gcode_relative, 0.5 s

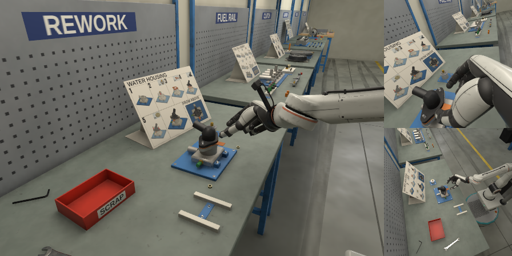R 608 -139 1037, 76 5 -64, 11 -99 5, 38, tips 22 25 177, 22 108 178, 9 62 106, -14 57 94, -30 55 85. Base. Camera 349 588 1396, 44 -79 -43, -88 -48 0

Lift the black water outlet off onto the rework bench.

G91 G1 X4.4 Y-8.3 Z-2.6 A2.7 B-1.6 C-4.7 S38.2
